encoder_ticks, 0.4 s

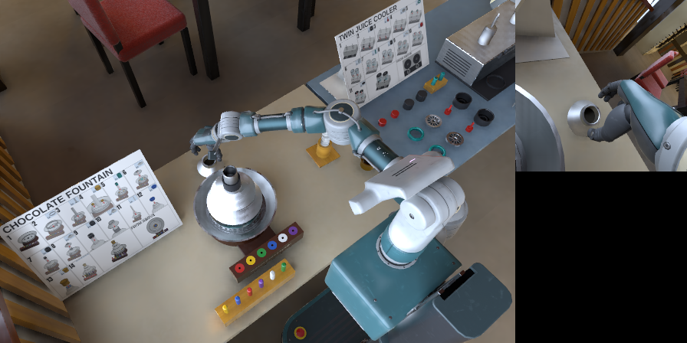R joints 84 8 -102 56 76 -42 27, 706 85 75, 0 -1 -100, 86 50 -1, 68, tips 15 5 124, 24 89 125, 6 89 125, -10 40 66, -21 39 59. Torso joints 607. Base. Camera -21 362 1222, 43 -28 -86, -59 -81 -3
3007,2142,884,2684,2913,1571,2351,68,15,5,124,24,89,125,6,89,125,-10,40,66,-21,39,59,607,0,0,2048

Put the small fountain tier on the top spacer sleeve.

2983,2128,858,2656,2916,1613,2352,56,15,14,124,24,80,125,6,81,125,-10,40,66,-22,39,59,607,0,0,2048
